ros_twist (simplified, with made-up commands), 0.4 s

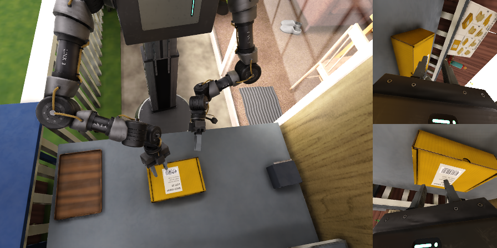R 575 -159 138, 54 5 -84, -36 92 -17, 44. L 525 26 152, 91 -28 -32, 32 -3 95, 37. Base. Camera 742 -162 1023, -36 18 -91, 28 96 8

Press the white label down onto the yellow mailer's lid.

right_twist: {linear: {x: -0.077, y: -0.205, z: 0.045}, angular: {x: 0.00, y: -0.01, z: 0.00}}
right_gripper: {position: 0.060}
left_twist: {linear: {x: 0.003, y: 0.059, z: 0.019}, angular: {x: -0.01, y: -0.02, z: 0.00}}
left_gripper: {position: 0.060}
cmd_vel: {linear: {x: 0.000, y: 0.000}, angular: {z: 0.000}}
